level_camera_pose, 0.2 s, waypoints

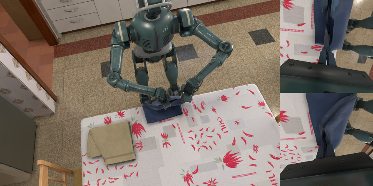R 32 1281 670, 17 97 16, -43 -7 90, 7. L 141 1282 700, -24 97 4, -8 -6 100, 5. Base. Camera 1404, -9 85 51, 99 11 0
R508820418517597516457493590007 L535821425476597504492494600005 B500500500

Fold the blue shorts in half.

R508821417517597516457492590005 L535821425476597504492494599000
